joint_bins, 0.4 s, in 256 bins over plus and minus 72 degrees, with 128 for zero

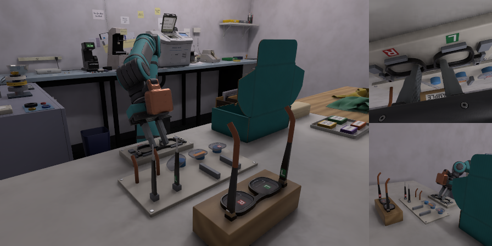R joints 23 -36 139 28 48 -48, 405 -59 32, 60 13 -79, -21 98 0, 31. Camera 1012 -262 304, -86 40 -32, 43 91 0

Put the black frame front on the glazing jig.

127 128 125 125 131 133 72
